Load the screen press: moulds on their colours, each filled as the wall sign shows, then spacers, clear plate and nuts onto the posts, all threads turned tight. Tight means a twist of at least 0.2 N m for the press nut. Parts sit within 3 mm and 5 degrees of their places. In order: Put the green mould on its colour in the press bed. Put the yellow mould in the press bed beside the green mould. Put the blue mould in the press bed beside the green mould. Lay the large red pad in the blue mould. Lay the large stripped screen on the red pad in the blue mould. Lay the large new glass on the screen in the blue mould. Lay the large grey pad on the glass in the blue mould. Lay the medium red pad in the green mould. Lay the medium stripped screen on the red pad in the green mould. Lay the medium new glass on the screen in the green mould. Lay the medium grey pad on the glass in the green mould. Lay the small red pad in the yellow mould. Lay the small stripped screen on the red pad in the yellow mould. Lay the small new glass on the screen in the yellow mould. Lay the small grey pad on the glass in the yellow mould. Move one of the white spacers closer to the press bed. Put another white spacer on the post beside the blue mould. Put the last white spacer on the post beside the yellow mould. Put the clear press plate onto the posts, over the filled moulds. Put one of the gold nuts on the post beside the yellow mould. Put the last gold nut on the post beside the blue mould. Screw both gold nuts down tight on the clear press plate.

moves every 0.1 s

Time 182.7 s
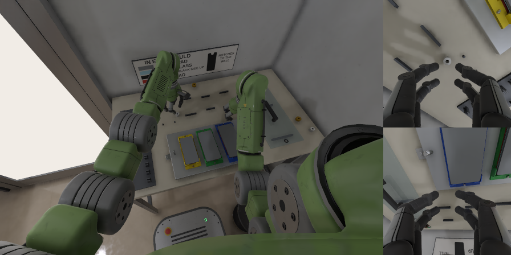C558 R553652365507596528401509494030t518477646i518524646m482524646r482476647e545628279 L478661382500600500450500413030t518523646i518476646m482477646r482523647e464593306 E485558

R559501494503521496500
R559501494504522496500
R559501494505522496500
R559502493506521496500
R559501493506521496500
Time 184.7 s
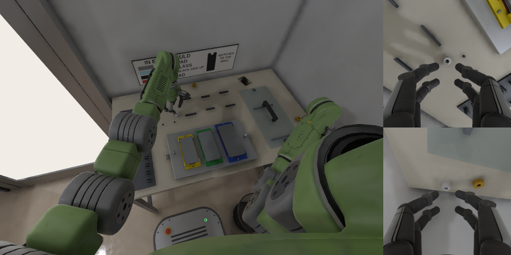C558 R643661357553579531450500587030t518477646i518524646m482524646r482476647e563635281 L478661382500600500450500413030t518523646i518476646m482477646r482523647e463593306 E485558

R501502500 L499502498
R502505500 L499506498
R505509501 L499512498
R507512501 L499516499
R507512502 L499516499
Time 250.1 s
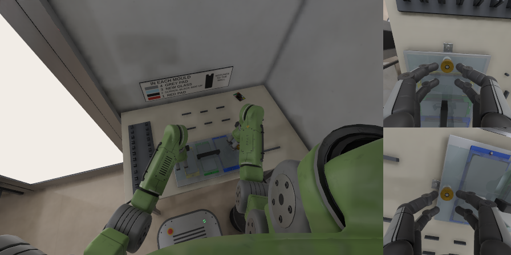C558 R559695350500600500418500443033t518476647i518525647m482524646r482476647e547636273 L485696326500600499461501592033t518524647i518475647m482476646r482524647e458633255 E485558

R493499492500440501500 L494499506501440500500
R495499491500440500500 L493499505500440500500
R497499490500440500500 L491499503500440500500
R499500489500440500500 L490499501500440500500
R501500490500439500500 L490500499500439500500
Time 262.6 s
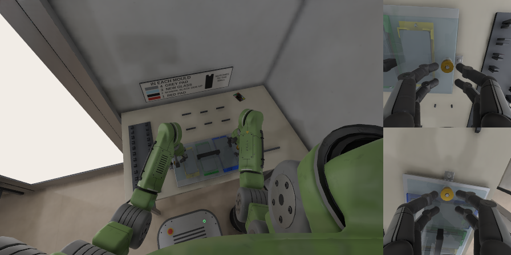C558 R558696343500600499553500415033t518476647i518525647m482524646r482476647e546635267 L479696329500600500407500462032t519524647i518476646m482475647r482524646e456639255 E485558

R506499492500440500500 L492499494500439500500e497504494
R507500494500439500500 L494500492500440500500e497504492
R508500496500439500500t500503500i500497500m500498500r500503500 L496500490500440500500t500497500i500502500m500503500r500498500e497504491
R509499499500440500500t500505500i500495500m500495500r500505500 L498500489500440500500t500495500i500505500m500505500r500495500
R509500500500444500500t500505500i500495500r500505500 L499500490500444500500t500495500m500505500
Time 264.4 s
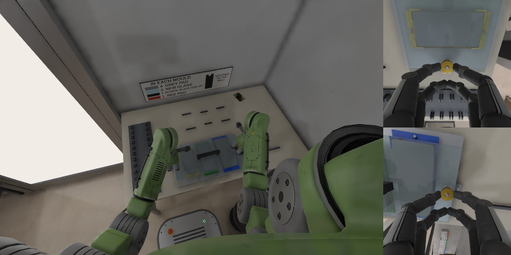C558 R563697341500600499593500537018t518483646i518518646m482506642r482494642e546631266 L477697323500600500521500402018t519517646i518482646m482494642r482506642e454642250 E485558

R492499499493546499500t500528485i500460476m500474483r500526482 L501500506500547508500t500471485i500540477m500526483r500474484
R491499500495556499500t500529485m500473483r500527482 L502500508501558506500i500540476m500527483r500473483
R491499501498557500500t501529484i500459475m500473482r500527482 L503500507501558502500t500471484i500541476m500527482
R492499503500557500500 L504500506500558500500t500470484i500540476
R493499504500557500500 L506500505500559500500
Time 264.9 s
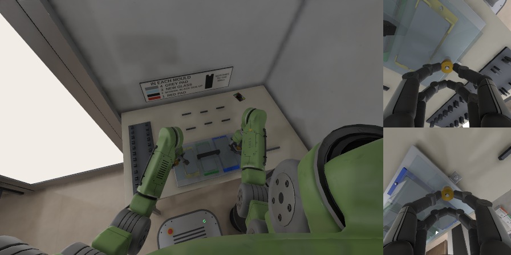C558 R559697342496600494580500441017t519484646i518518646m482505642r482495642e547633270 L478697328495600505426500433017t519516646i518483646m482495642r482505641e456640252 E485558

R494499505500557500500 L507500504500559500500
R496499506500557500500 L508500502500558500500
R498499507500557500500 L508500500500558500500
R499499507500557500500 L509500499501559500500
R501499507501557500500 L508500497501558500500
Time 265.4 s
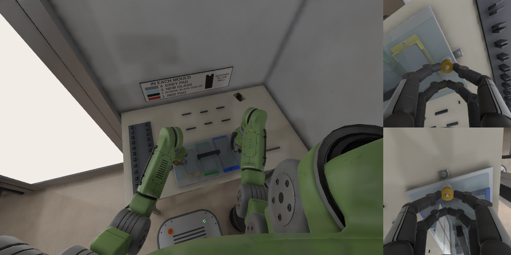C558 R557697346492600500490500401017t519484646i518517646m482505642r482495642e547636270 L483697329502600507406500533017t519516646i518483646m482495642r482505641e456639252 E485558

R502499507500557499500 L508500495500558500500
R504499506500557499500 L507500494500558500500
R505499505500557500500 L505500492500558499500
R506499504500557500500 L503500491500558499500
R507499502500557500500 L502500491500558500500
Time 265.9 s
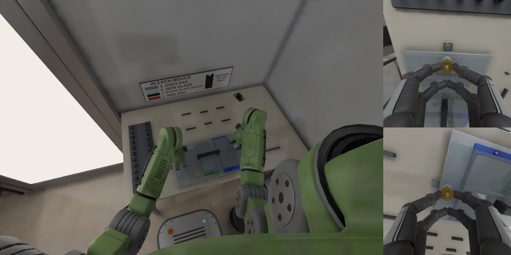C558 R560697350497600506409500459017t519484646i518517646m482505642r482495642e547639270 L486697325507600501482500598017t519516646i518483646m482495642r482505641e456638252 E485558

R507499500500557500500 L500500490500559500500
R507499499500555500500 L499500491500556500500
R505499498500543500500 L498500493500544500500
R504499498500531500500 L498500494500532500500
R503499498500525500500 L498500495500526499500
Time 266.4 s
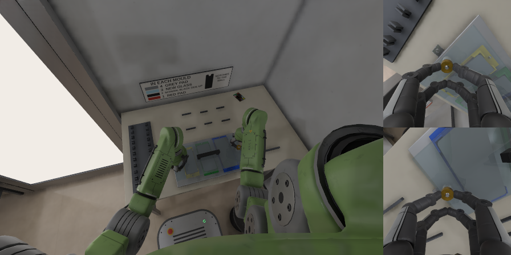C558 R563697350502600507406500535017t518484646i518517646m482505642r482495642e547640270 L485697322505600496559500580017t519516646i518483646m482495642r482505641e456636252 E485558

R502499498500522499500 L498500496500522499500
R501498498500514499500 L498500497500514500500
hold
R499499499 L500500499
hold
R499499499500503500500 L499500499500502500500
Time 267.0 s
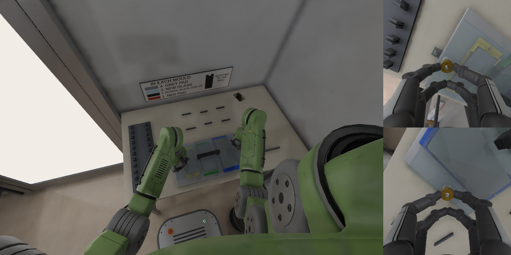C558 R564697350504600506413500550017t518484646i518517646m482505642r482495642e547640270 L484697321505600495572500569017t519516646i518483646m482495642r482505641e456636252 E485558

R501499498500513500500 L498500498500515500500
R502499497500523500500 L497500496500528500500
R502499496500528500500 L495500496500534500500
R502499496501528500500 L495500497500535500500
R501499496501525500500 L495500497500531500500
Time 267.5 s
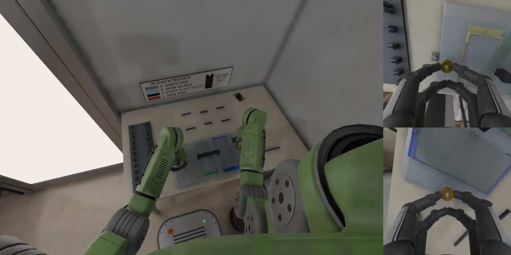C558 R565697349506600505437500578017t518484646i518517646m482505642r482495642e547641270 L483697320502600493595500530017t519515646i518482646m482495642r482505641e456635252 E485558

R501499496500522500500 L496499498500527500500
R501499497500521500500 L496500499500525500500
R501499497500519500500 L496500499500523500500
R500499498500512500500 L497500499500514500500
hold
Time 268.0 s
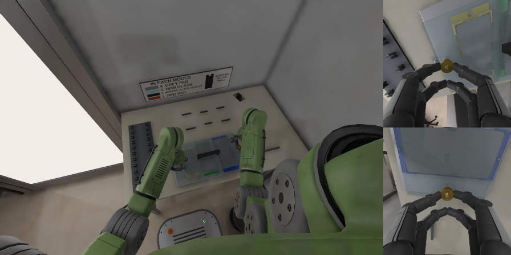C558 R566697348507600503465500594018t517484646i518518646m482505642r482495642e547641270 L481697320499600493600500491017t520516646i518482646m482495642r482505641e456634252 E485558

L499500499500502500500
hold
Li501542475
R498499499500500500500 Li501542475
Lt498472484i501541475
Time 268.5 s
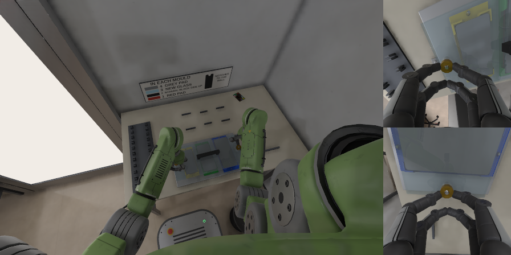C558 R567697348508600503467500594014t518485646i518515645m482505642r482495642e546641270 L480697320499600493599501490017t520515646i518482646m482495642r482505641e455634252 E485558

Li502541475
Li502541475
Rt500525488i500466481m500477486r500524486 Lt499475488i502537480m500523486r500477486
Rt500511496i500485494m500489495r500511495 Lt500489496i501517494m500510495r500490495
Rt500499500i500500501m500501500r500499500 Lt500501500i500500501m500499500r500501500
Ri500501500m500502500r500498500 L499500499t500501500i500499500m500498500r500502500
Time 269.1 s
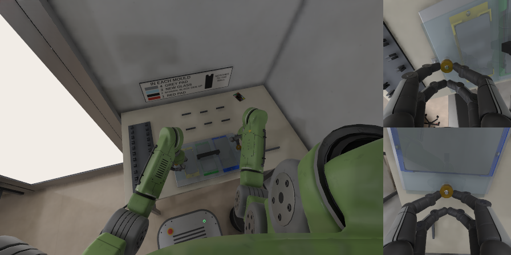C558 R567696348508600503467500594018t518482646i518517647m482507642r482494643e547641271 L481697320499600493599501489021t520517646i518481647m482493642r482507642e455634252 E485558

Rt500499499i500501499m500503499r500498499 Lt500501500i500499500m500498500r500502500
Rt500499499i500501499r500498499 Lt500501500i500499500m500498500r500502500
Rt500498499i500503499m500503500r500497500 Lt500503499i500497499m500497500r500503500
R499499498 Li500497499
Rt501499500i500502500 L500499499i500499500
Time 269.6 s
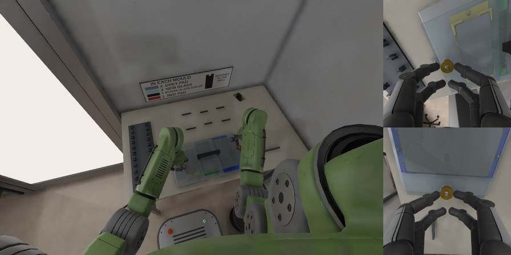C558 R566697348507600503466500594025t518479645i518520645m482510642r482490642e547641270 L481697320499600493599500489027t520521645i518477646m482490642r482510642e456634252 E485558

Lt499500500m500493502r500507502
Rt500500501m500506503r500493503 Lt499500501m500491503r500509503
Ri500501501m500508504r500491504 Lt499501501m500491503r500509503
Rt500500501m500509503r500491503 Lr500506503
Rm500506502r500494502 Lm500496502
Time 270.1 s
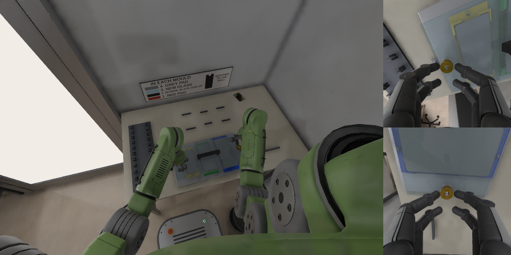C558 R566697348507600503466500594027t519479647i518522646m482519645r482481646e547641270 L481697320499600493599500489028t518522646i518478647m482480646r482520646e456634252 E485558

Rt500499500m500504501r500496501 Lr500502501
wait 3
R500500499
hold
hold
R498498499500498500500t500498500i500502500m500503500r500498500
R496498499500496500500t500497500i500503500r500497500
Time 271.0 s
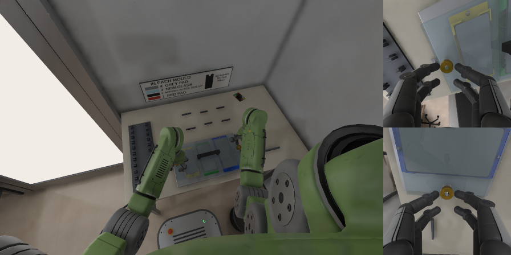C558 R566696348507600503464500593029t518477646i518523647m482523646r482478647e547641270 L481697320499600493599500489028t518522646i518478647m482478647r482522647e456634252 E485558

R497498499500491500500
R498498500500487500500t500499500
R498498501500486500500
R498499501500486500500t500503500i500497500m500498500r500503500
R499499500500487500500t500504499i500495499m500495499r500506499
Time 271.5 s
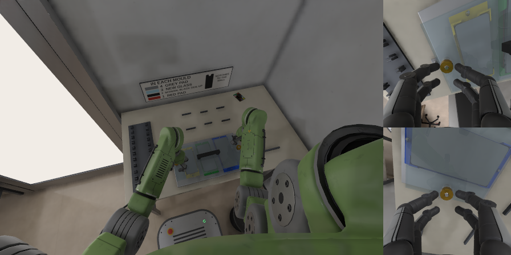C558 R565696348506600504444500583030t518477646i518523646m482523646r482477647e547641270 L481697320499600493599500489028t518522646i518478647m482478647r482522647e456634252 E485558

R499499500500488500500t500511497i500483495m500484495r500517495
R499500500500488500500t500503500i500497500m500497500r500503500
R499501500500489500500t500503499i500494498m500496499r500505498
R499501499t500513495i500479492m500485494r500516493
R499501499500498500500t500524488i500465481m500469483r500531482
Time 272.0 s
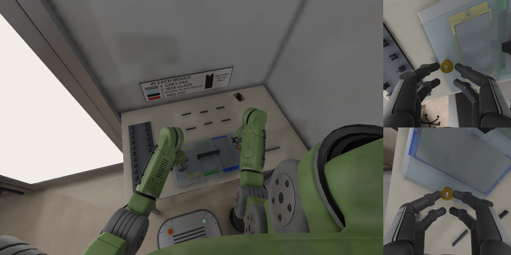C558 R565696349506600505431500573018t519483645i518517645m482507641r482494641e547641270 L481697320499600493599500489028t518522646i518478647m482478647r482522647e456634252 E485558

Rt500526487i500463478m500470482r500529482
Rt500528486i500461477m500474484r500525484
Ri500462478r500525485
R499500498500501500500
R500500498500508500500
R501500497500515500500
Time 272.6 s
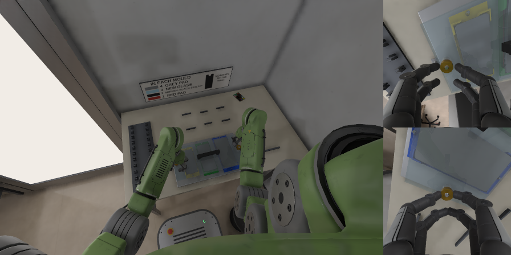C558 R565697349506600504437500577017t518484645i518517645m482506641r482496641e547641270 L481697320499600493599500489028t518522646i518478647m482478647r482522647e456634252 E485558

R501500496501518500500
R501500497501518500500
R500500498500512500500
hold
R500500499
hold
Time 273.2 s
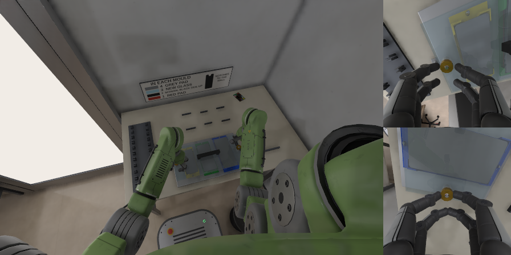C558 R565697348506600503453500588017t517483645i518517645m482506641r482496641e547641270 L481697320499600493599500489028t518522646i518478647m482478647r482522647e456634252 E485558

Rt501521491i500470485m500480489r500519489
Rt500507498i500489497m500493497r500507497
Rt500499500i500500501m500501500r500499500
Ri500501500
Rt500499499i500501499m500501499r500499499
Rt500499499i500501499r500499499
Rt500499500r500499500
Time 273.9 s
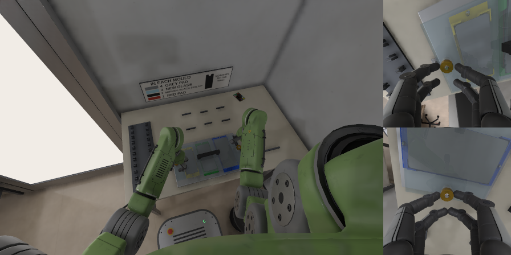C558 R565697348506600503453500589024t517480645i518520645m482508641r482493641e547641270 L481697320499600493599500489028t518522646i518478647m482478647r482522647e456634252 E485558

hold
hold
Rt500501500
Rt500502500
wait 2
R499495499t501500500i500501500m500502501r500499500 L499496499t500503500i500498500m500497500r500503500
R500490500t501496500i500504501m500511503r500488503 L499490499t500504500i500497500m500496500r500504500
R501478502t501494501i500505501m500513504r500485504 L496478500
R504466505m500512504r500486504 L492467502
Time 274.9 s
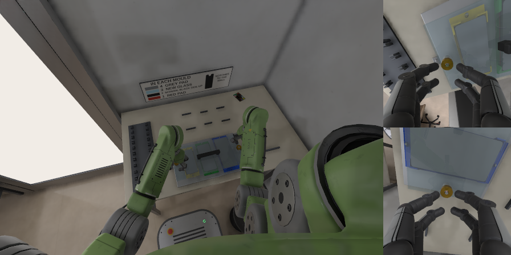C558 R566692348506600503453500589030t518477646i518523646m482517644r482484644e547640271 L480692320499600493599500489033t518525646i518476647m482475647r482525647e456632252 E485558

R511460513m500508503 L483461506
R516460520m500505501r500495501 L475461509
R516470520r500497501 L475471509
R512482515 L480482507
R507492507 L489492503
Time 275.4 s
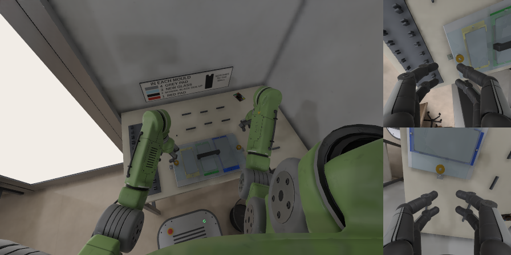C558 R573676357506600503454500589034t518475646i518525646m482525646r482475646e551634283 L470676324499600493599500489034t518526646i518475647m482474647r482525647e454626254 E485558

R502496502
hold
hold
hold
hold
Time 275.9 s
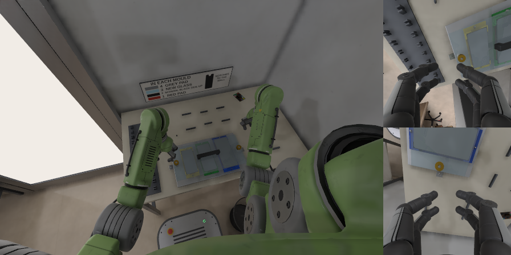C558 R573675358506600503454500589034t518475646i518525646m482525646r482475647e551634284 L469675325499600493599500489034t518526646i518475647m482474647r482525647e454626255 E485558

hold
hold
hold
hold
hold
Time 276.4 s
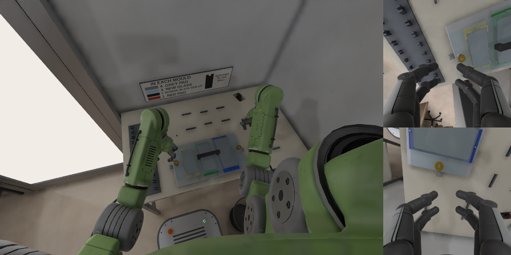C558 R573675358506600503453500589034t518475646i518525646m482525646r482475647e551634284 L469675325499600493599500489034t518526646i518475647m482474647r482525647e454626255 E485558

hold
hold
hold
hold
hold
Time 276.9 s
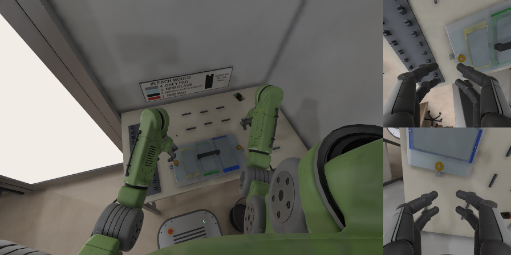C558 R573675358506600503453500589034t518475646i518525646m482525646r482475647e551634284 L469675325499600493599500489034t518526646i518475647m482474647r482525647e454626255 E485558

done
